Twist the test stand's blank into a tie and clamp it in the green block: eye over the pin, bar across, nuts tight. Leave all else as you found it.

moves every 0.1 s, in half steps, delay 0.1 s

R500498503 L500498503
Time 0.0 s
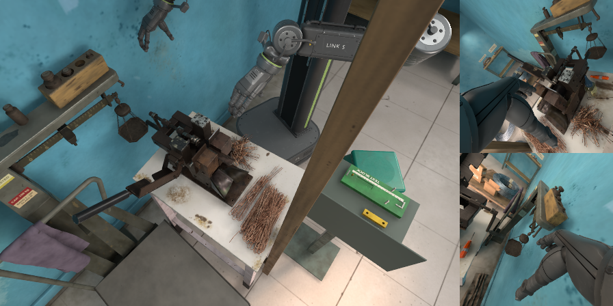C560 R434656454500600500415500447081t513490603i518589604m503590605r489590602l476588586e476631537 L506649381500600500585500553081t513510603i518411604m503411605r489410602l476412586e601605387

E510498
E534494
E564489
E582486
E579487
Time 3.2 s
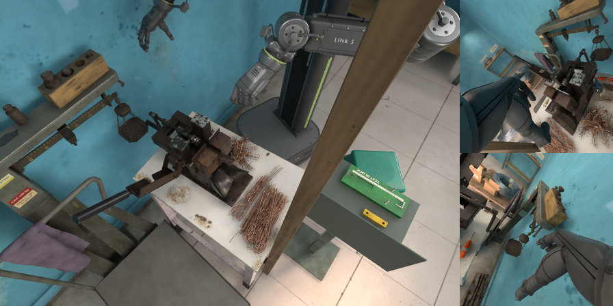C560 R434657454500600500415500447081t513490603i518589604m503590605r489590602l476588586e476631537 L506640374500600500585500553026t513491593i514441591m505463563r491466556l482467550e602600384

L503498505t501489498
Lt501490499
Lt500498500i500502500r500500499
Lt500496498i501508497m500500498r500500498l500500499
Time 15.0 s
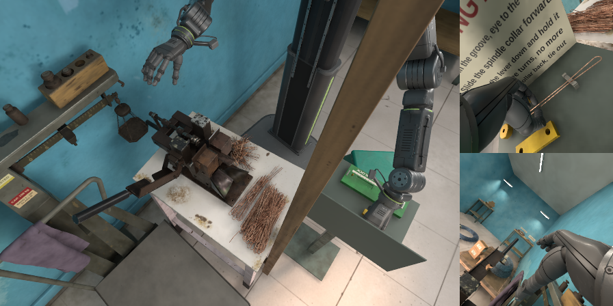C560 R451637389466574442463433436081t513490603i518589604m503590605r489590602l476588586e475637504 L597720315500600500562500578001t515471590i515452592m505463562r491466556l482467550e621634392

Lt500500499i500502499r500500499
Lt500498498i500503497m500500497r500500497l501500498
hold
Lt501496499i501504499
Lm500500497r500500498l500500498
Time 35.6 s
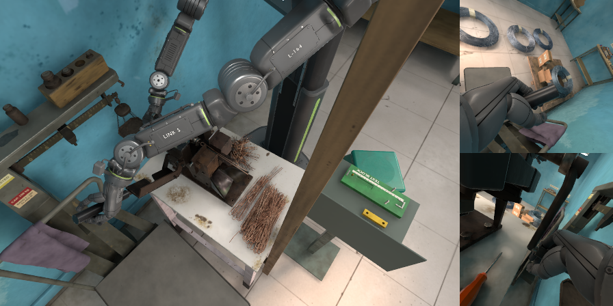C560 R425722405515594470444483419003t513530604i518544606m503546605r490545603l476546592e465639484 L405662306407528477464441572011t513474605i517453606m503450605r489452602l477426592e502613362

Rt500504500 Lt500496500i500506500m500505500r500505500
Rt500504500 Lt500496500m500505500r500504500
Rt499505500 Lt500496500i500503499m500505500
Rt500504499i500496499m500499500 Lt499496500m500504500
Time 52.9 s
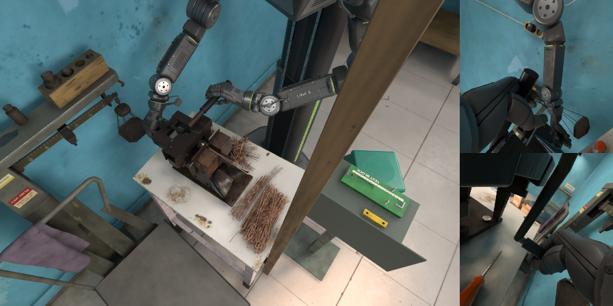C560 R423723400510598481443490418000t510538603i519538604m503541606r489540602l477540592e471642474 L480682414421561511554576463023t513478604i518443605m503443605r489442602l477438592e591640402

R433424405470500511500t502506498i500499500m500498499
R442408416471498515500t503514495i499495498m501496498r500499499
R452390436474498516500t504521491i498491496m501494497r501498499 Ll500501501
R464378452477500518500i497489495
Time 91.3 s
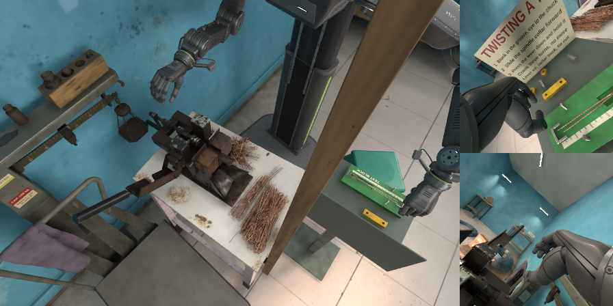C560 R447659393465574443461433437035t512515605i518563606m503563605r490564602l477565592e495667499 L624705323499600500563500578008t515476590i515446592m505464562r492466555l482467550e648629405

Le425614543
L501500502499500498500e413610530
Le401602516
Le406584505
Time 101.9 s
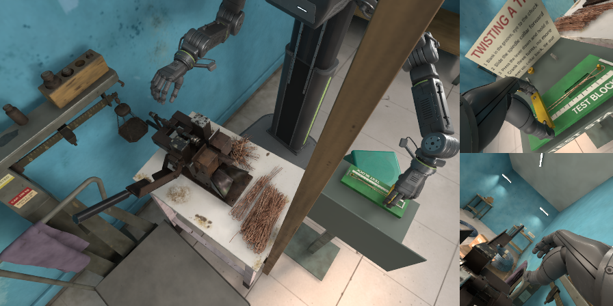C560 R447659393465574443461433437035t512515605i518563606m503563605r490564602l477565592e495667499 L623711336501600498562501579072t513501605i520418605m506417606r492464547l482465543e636647424

L499512502
L499510502
L499508502
hold
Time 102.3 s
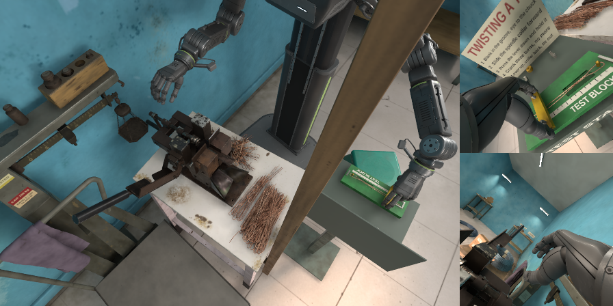C560 R447659393465574443461433437035t512515605i518563606m503563605r490564602l477565592e495667499 L623714336501600498562501579072t513501605i520418605m506417606r492464547l482465543e635647424

hold
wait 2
Lt500493501i500505501m500502500
Lt500501500i500501500m500501500
Li500499500m500499500
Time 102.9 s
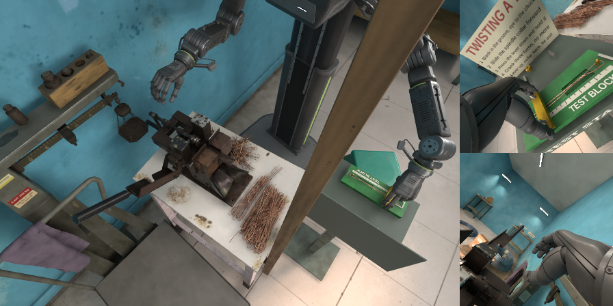C560 R447659393465574443461433437035t512515605i518563606m503563605r490564602l477565592e495667499 L623714336501600498562501579073t513503605i520417605m506417606r492464547l482465543e635648424

Lt500501500i500498500m500498500
Lt500501500i500497500m500497500
Lt500502500i500497500m500497500
Lt500505499i500496499m500497500r500500502l500500502
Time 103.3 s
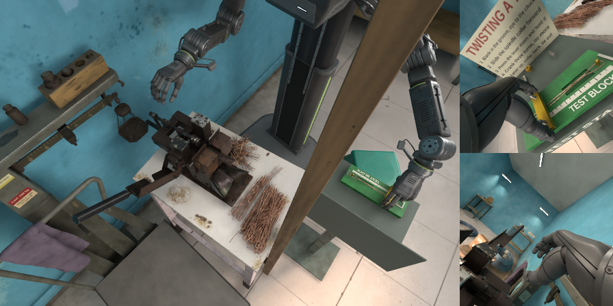C560 R447659393465574443461433437035t512515605i518563606m503563605r490564602l477565592e495667499 L623714336501600498562501579079t513505605i520413605m506414606r492464547l482465543e635648424

Lr500501503l500501503
Lm500499499r500502506l500502505
Lt500502499
Li500498499m500499499r500500503l500500502
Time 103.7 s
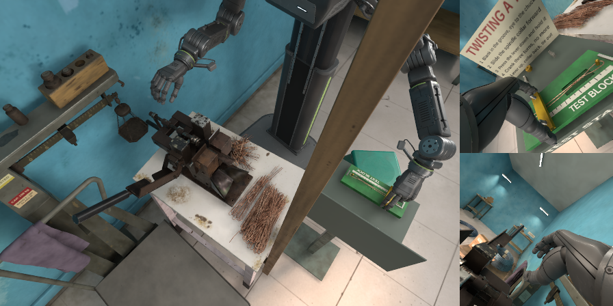C560 R447659393465574443461433437035t512515605i518563606m503563605r490564602l477565592e495667499 L623714336501600498562501579081t513509604i520414605m506412605r492466552l482467547e635648424

Lt500501500r500500502l500500501
Ll501500501
Lr500500502
Ll500500501
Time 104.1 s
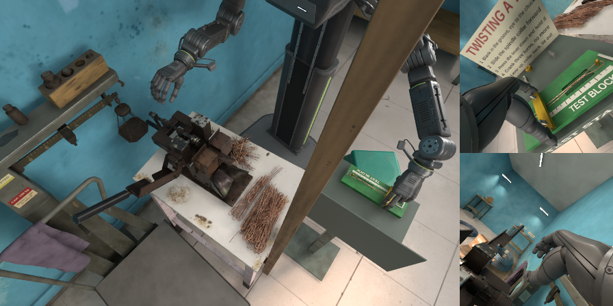C560 R447659393465574443461433437035t512515605i518563606m503563605r490564602l477565592e495667499 L623714336501600498562501579081t512510603i520415606m506411605r492466555l482467549e635648424

Lr500500501l500500501
L499484498t500496501i500503500m500506500
L498458494t500490501i500509500m500512500
L491448473500496500500t500488501i500505500m500513500
L482458441500492500500t500488500i500494498m500513500
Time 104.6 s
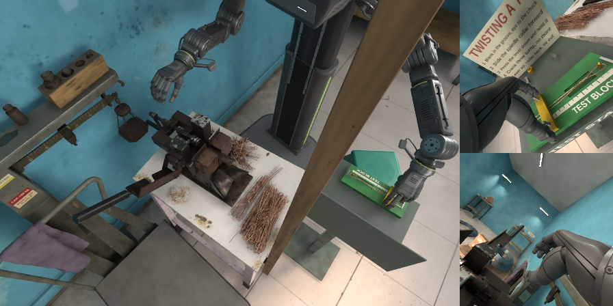C560 R447659393465574443461433437035t512515605i518563606m503563605r490564602l477565592e495667499 L623709334502600498562501579066t513501605i519423607m506422605r492466555l482467550e637646423

L472478410501488502500t500490499m500512500
L467492391501486502500t500489500m500511500
L465496387502484501500t500495500m500505500
L465496387502484499500t500495500m500504500
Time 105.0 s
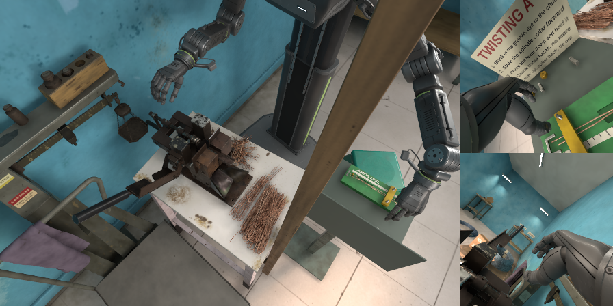C560 R447659393465574443461433437035t512515605i518563606m503563605r490564602l477565592e495667499 L618707318500600499556500583052t513489605i519413605m506434605r492466555l482467550e634648409

L468504397500484500500t500497500
L474518412500486500500t500497500
L481524439t500499500i500503501
L491516467t500495499i500507501m500503499r500500499l500500499
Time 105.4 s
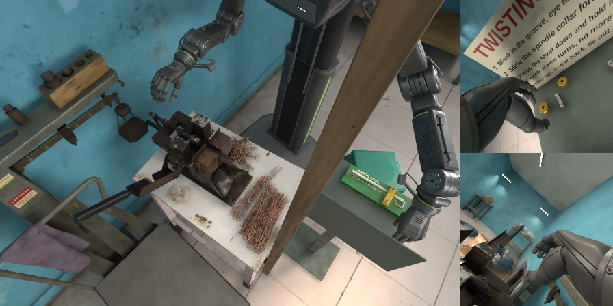C560 R447659393465575443461433437035t512515605i518563606m503563605r490564602l477565592e495667499 L613710302500600501549499587048t513486604i519414605m506436605r492466555l482467550e628649393

L495506489498498501500t500499500m499500500r499500500l500500501
Li501509499m500499500
Li501510500r500500501l500500501
Li500510499
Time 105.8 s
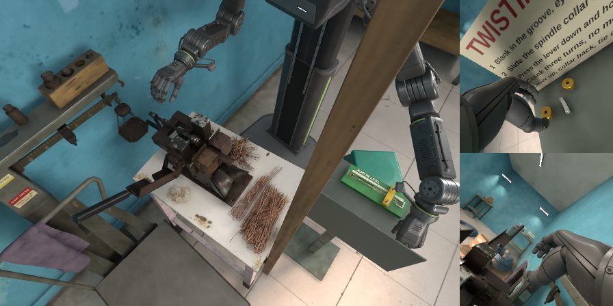C560 R447659393465574443461433437035t512515605i518563606m503563605r490564602l477565592e495667499 L613710301500600500548500588042t513485604i520425605m505436605r491466555l482467550e626649392

Li500511500
Lt500495499i499500500m500503500r500500499l501500499
Lt500499500i500501500m500500501r500500499l501500500
Li500501500
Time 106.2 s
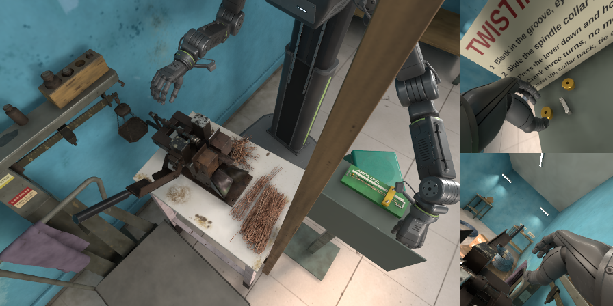C560 R447659393465574443461433437035t512515605i518563606m503563605r490564602l477565592e495667499 L612711301500600500548500588036t513483604i520432605m506437605r492466555l482467550e626649392

Lt500496500i500506500m500502500l500500499
Lt500502500i500504500m500499500l499500500
L501502502t500502500m500499500l500500501
L502516501r500500501l500500501
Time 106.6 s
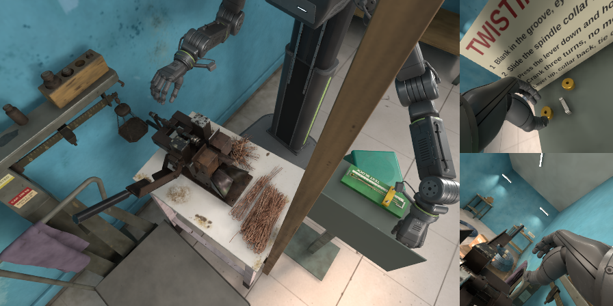C560 R447659393465574443461433437035t512515605i518563606m503563605r490564602l477565592e495667499 L613711301500600500548500588034t513483604i520436605m506437605r492466555l482467550e626649392

L502530501
L502536501
L501532502
L501522504
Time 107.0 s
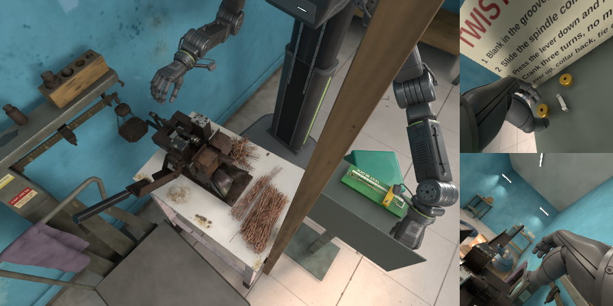C560 R447659393465574443461433437035t512515605i518563606m503563605r490564602l477565592e495667499 L613716300500600500548500588036t512485604i520436605m506436606r492466556l482467551e624650390

hold
hold
hold
Lt500497500i500503500m500503500
Lt500495500i500505500m500506500
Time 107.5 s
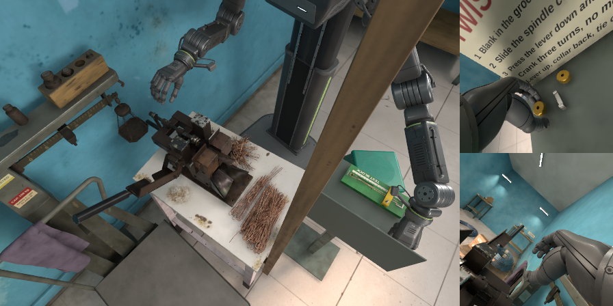C560 R447659393465574443461433437035t512515605i518563606m503563605r490564602l477565592e495667499 L613718301500600500548500588035t512484604i520437605m506437606r492466556l482467551e623650390

L499498502i500505500
Lt500496500i500505500m500506500
Lt500496500i500505500m500504500
Lt500496500
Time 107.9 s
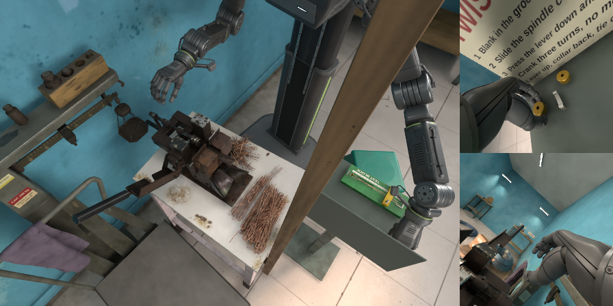C560 R447659393465574443461433437035t512515605i518563606m503563605r490564602l477565592e495667499 L613718301500600500548500588023t513479604i520443605m506444606r492466556l482467551e623650390

Lt500498500i500501500m500502499
Lt501494498i500502499m499504498r500500498l500500498
Lt501490497i499505498m499506497l501500498
Lt501489497r500500497
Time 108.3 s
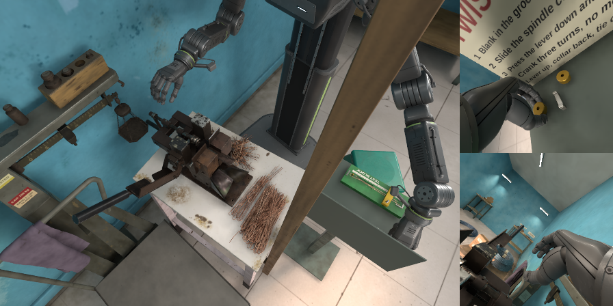C560 R447659393465574443461433437035t512515605i518563606m503563605r490564602l477565592e495667499 L613718301500600500548500588020t513477604i520445605m505445605r492466554l482467549e623650390

Li499506499m500506499l501500498
Lr500500498
Lr500500498l500500498
Lm500505498r500500498l500500498
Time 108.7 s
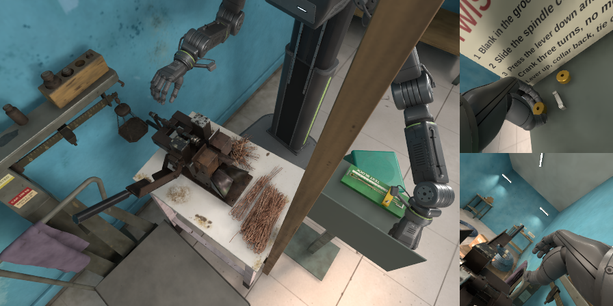C560 R447659393465574443461433437035t512515605i518563606m503563605r490564602l477565592e495667499 L613718301500600500548500588019t513477604i520445605m505446606r492466552l483467547e623650390

hold
Lt500491498i500504499r500500498l500500498
Lm500504498r500500498
L501484502500498500500r500500498l500499498
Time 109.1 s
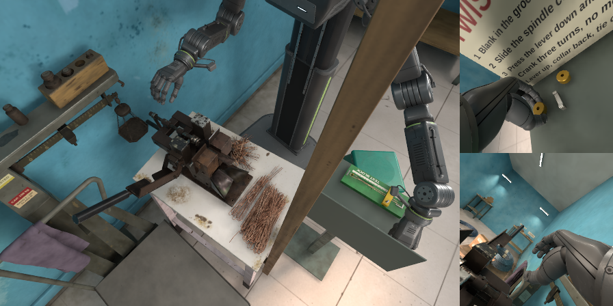C560 R447659393465574443461433437035t512515605i518563606m503563605r490564602l477565592e495667499 L613718301500600500548500588019t513478604i520446605m505446605r492466550l482467545e623650390

L501460502500494500500t500492498i499503499r500499498
L505440511500490500500
L511432532500486500500m500504499l500499499
L520442559500488500500t500491498i500504499r499499499
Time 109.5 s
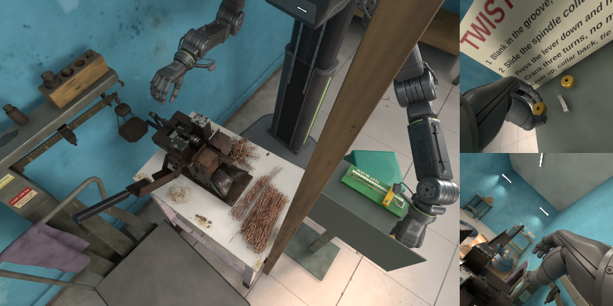C560 R447659393465574443461433437035t512515605i518563606m503563605r490564602l477565592e495667499 L613710302500600500544500590020t513478604i520445605m505445605r492465548l482466543e627649394

L529464585500492500500t500490498
L536482602t500489498i499506499m500506498
L538494610t500490498r500499500
L539498614t500491498i499505499e519494609
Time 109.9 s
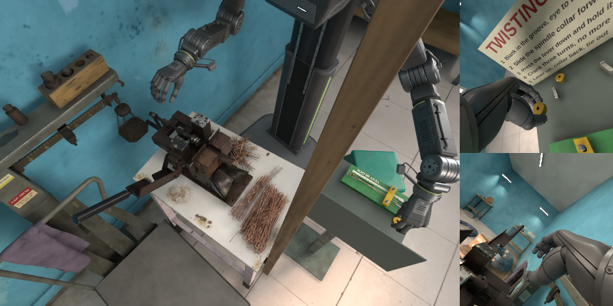C560 R447659393465574443461433437035t512515605i518563606m503563605r490564602l477565592e495667499 L619706317500600500540500591019t512477604i520446606m505445605r491465547l482465543e634649410

L541500613t500493498i500504499m500505499
L540502609t500494499i500503499m500503499
L536504602t500496499i500502499r500500501l500500501
L528506581t500497499i499501499m500502499r500501502l500501502
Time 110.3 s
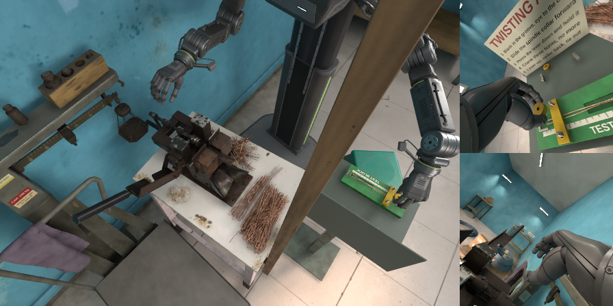C560 R447659393465574443461433437035t512515605i518563606m503563605r490564602l477565592e495667499 L625706335500600500540500591020t512478605i520446605m505445606r492464547l482465543e636646427

L517504549r500501503l501501503
Lt500495499r500501503
L502500506t501491498i500503499m500504498
Lt501488497i500505499m500506498r500500499l500500499
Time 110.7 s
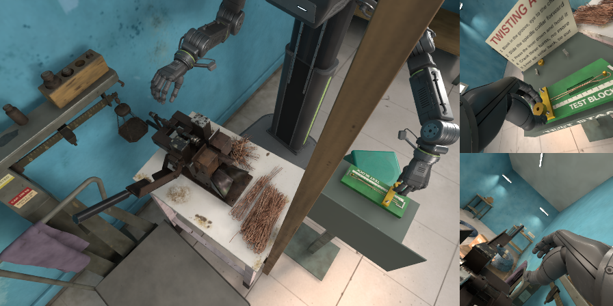C560 R447659393465574443461433437035t512515605i518563606m503563605r490564602l477565592e495667499 L627707341500600500540500591020t512478604i520445605m505445605r492465551l482466546e636645433

Lt501488497
Li499505499r500500498l500500498
Lr500499498l500499498
Lt501490498
Lt501491498r500499498
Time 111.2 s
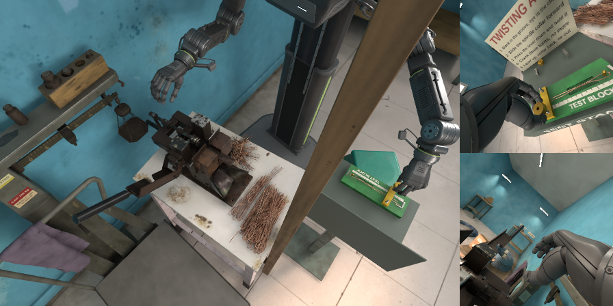C560 R447659393465574443461433437035t512515605i518563606m503563605r490564602l477565592e495667499 L627707341500600500540500591019t512477604i520446605m505445606r492465548l482466544e636645433

Li499504499m500505498
Lt501492498
Lt501493498i499503499m500504498
L496500501498500499500m500504499r500500501
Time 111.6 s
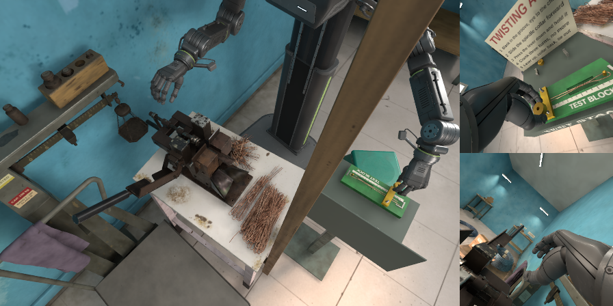C560 R447659393465574443461433437035t512515605i518563606m503563605r490564602l477565592e495667499 L627707341500600500541500591020t513478604i520446605m505446605r492464547l482465543e636645433

L496500499496500499500m500503499l500500501
L496502499t500490498i500504499m500504499
L498502501498500499500t500489498i500505499m500506498
Lr500500499l500500499
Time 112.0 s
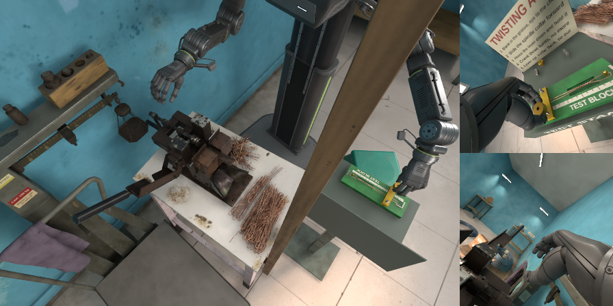C560 R447659393465574443461433437035t512515605i518563606m503563605r490564602l477565592e495667499 L627707341500600499540501591020t513478604i520445605m505445606r492464548l481465544e636645433

hold
L499498502t501491498i499504499m500505498
Lt501493498i499503499m500504498
Lt501494499m500503499r500500501l501500501
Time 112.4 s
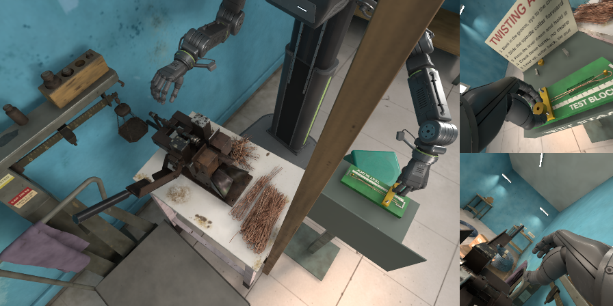C560 R447659393465574443461433437035t512515605i518563606m503563605r490564602l477565592e495667499 L627707341501600498540501591020t512478604i520446605m506445606r492464547l481465543e635646433

Lt500495499i499502499
Lr500500502l501500502
Lt500494499
L501500502t500493499i500503500
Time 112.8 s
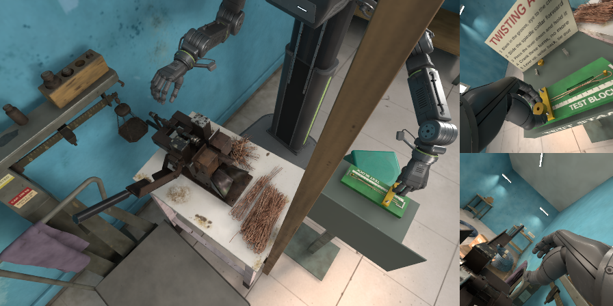C560 R447659393465574443461433437035t512515605i518563606m503563605r490564602l477565592e495667499 L627707341501600498540501591020t513478605i520445605m506445606r492464549l482465544e635646433

L501504502t500492498m499504499
L501508502i500504499r500500499l500500499
L499510502t500494498
L499510502t500495499i499503499m500504499l500501500
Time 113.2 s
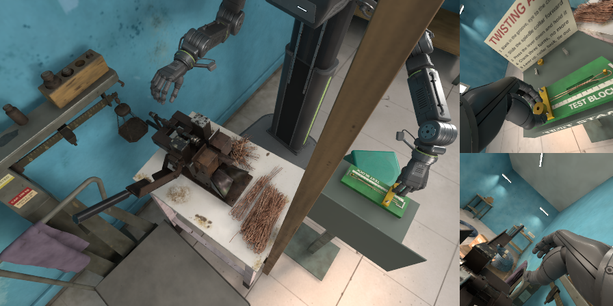C560 R447659393465574443461433437035t512515605i518563606m503563605r490564602l477565592e495667499 L627708341501600498541501591020t512478604i520445605m505445606r492464549l482465544e635646433

L499510502t501496499i499502500m500503499r500501501
Lt501493499l500500501
Lm500503498
Lt500494499i500503499
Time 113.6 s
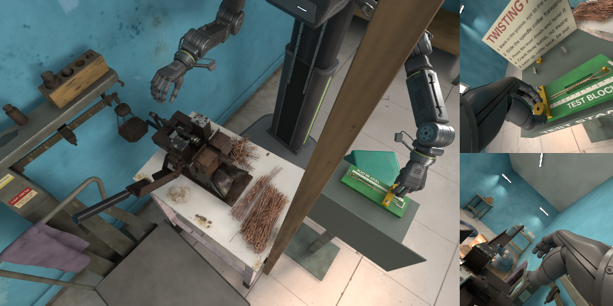C560 R447659393465574443461433437035t512515605i518563606m503563605r490564602l477565592e495667499 L627710341501600498540501591020t512478605i520445605m505445605r492465550l482466545e635646433

Lt500495499
Lt500496499m500503499
Lt500495499r500500501l500500501
L499500502500506500500t500492498i499504499m500504499
L499500502500542500500t501487497i499506499m500507498r500499500l501500500e526480472
L501500502500582500500t501486496i499507498r500499498l500500498
L500500500500612500500m500508497
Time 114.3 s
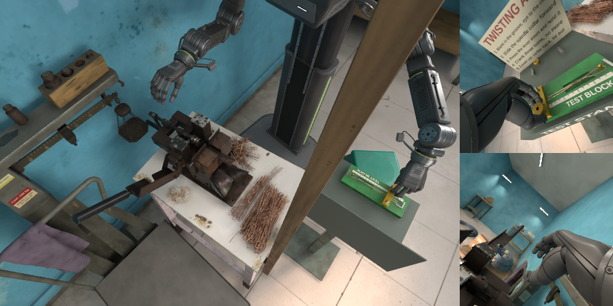C560 R447659393465574443461433437035t512515605i518563606m503563605r490564602l477565592e495667499 L627710341501600499557501582019t512477604i520446605m505445606r492465550l482466545e638644429

L500498500498624501500i499506498m500507497r499500498
L500498500498628501500t501489497r499499498l500499499
L498498501498630501500m500506498e519462377
L498498501500630500500t500487496e522438359
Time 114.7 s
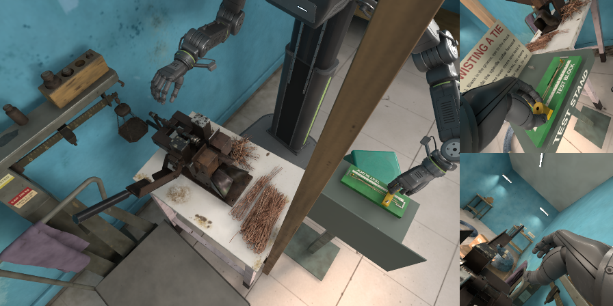C560 R447659393465574443461433437035t512515605i518563606m503563605r490564602l477565592e495667499 L627710341500600498594501533019t513477604i520446605m505446605r491464548l481465543e642640417

L500498500501624498500t500490498i499504499m500504499e518420359
L498498501501588487500t500496499i500501500m500501500e516426396
L496496501500540477500t500499500i500499500m500499500
L494498502500470477500t499501500i500499500m500498500
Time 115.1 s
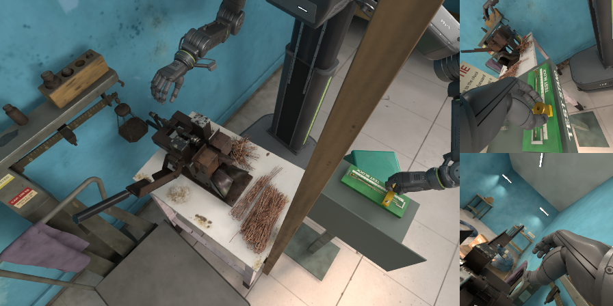C560 R447659393465574443461433437035t512515605i518563606m503563605r490564602l477565592e495667499 L627710341504600498595496470021t515479604i520445605m505446605r491464547l481465543e646627394

L496498501500412485500t498502500i500498500m500497500e521500563
L500496500500374494500t499502500i500497500m500497500e511530603
L502494499500360500500t499504500i500494500m500494500r500501501l500501501e498550623
L502496499498354501500r500501503l500501503e482558625
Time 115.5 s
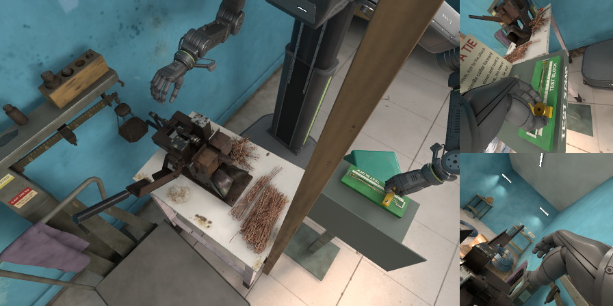C560 R447659393465574443461433437035t512515605i518563606m503563605r490564602l477565592e495667499 L627710340511599504596489526028t513482605i520442605m505442605r491464547l481465543e649629407

L502498499498354501500t500502500m500496500r500502505l501502504e466564621
L502498499498354501500r500501503l500501503e452566608
L502498499498354501500l500500502
L502496499498352501500r500500502l500500502e404594582
